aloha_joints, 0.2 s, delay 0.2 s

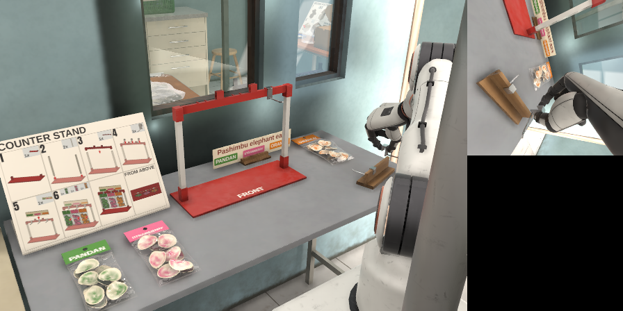R joints 55 60 60 51 36 -140, 626 -660 104, 18 -54 -82, 95 30 1, 0, tips 30 50 177, 30 83 180, 8 50 102, -13 47 96, -28 48 87. Torso joints 575. Base. Camera -245 520 722, 76 -49 -43, -55 -84 -1
[0.966, 1.053, 1.048, 0.894, 0.624, -2.435, 0.00, 0.030, 0.050, 0.177, 0.030, 0.083, 0.180, 0.008, 0.050, 0.102, -0.013, 0.047, 0.096, -0.028, 0.048, 0.087, 0.575, 0.000, 0.000, 0.000]

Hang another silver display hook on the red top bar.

[0.860, 0.879, 1.171, 0.639, 0.571, -2.064, 0.00, 0.031, 0.057, 0.174, 0.030, 0.076, 0.177, 0.008, 0.051, 0.103, -0.013, 0.047, 0.095, -0.026, 0.048, 0.088, 0.575, 0.000, 0.000, 0.000]
